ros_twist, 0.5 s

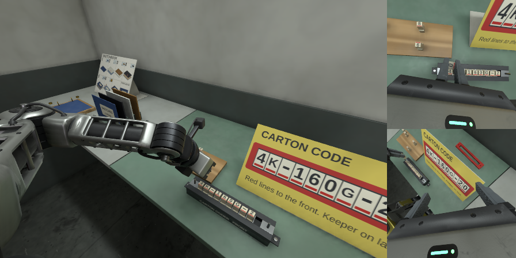R 447 -291 314, 40 47 -79, 77 -64 0, 110. L 436 177 105, 55 -15 -82, -28 -96 -1, 14. Base. Head 29 34. Camera 118 43 475, 73 40 -55, 48 -88 0

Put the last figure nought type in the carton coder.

right_twist: {linear: {x: 0.000, y: 0.000, z: 0.000}, angular: {x: 0.00, y: 0.00, z: 0.00}}
right_gripper: {position: 0.110}
left_twist: {linear: {x: -0.062, y: -0.241, z: -0.004}, angular: {x: 0.00, y: 0.01, z: -1.70}}
left_gripper: {position: 0.010}
cmd_vel: {linear: {x: 0.000, y: 0.000}, angular: {z: 0.000}}
head: {pan: 0.00, tilt: 0.00}
